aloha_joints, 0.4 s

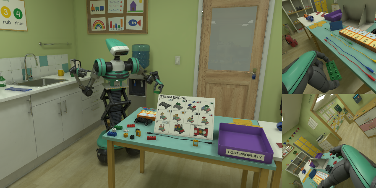R joints -3 19 75 135 99 -81 55, 325 -403 388, 56 82 -9, 82 -57 1, 96, tips 15 -12 123, 21 106 124, 4 106 125, -13 107 122, -28 104 102. L joints -5 48 16 133 43 -73 57, 458 295 155, 17 -38 -91, -91 -41 0, 37, tips 21 -11 125, 20 -83 126, 6 -45 63, -10 -43 56, -22 -42 51. Torso joints 217. Base. Camera 2341 -908 655, -86 46 -23, 47 88 1
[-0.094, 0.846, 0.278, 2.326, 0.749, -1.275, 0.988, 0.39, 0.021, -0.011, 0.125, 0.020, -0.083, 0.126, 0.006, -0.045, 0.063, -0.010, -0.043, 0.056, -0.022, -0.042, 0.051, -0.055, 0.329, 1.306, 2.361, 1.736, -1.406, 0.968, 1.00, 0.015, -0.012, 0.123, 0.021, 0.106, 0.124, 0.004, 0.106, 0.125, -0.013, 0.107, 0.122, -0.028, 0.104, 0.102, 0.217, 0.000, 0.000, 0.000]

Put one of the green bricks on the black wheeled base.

[-0.098, 0.845, 0.283, 2.321, 0.754, -1.270, 0.982, 0.23, 0.023, -0.054, 0.113, 0.020, -0.039, 0.112, 0.006, -0.045, 0.063, -0.011, -0.043, 0.056, -0.021, -0.041, 0.051, -0.055, 0.329, 1.304, 2.368, 1.733, -1.404, 0.973, 1.00, 0.015, -0.012, 0.123, 0.021, 0.106, 0.124, 0.004, 0.106, 0.125, -0.013, 0.107, 0.122, -0.028, 0.104, 0.102, 0.217, -0.013, -0.046, -0.015]
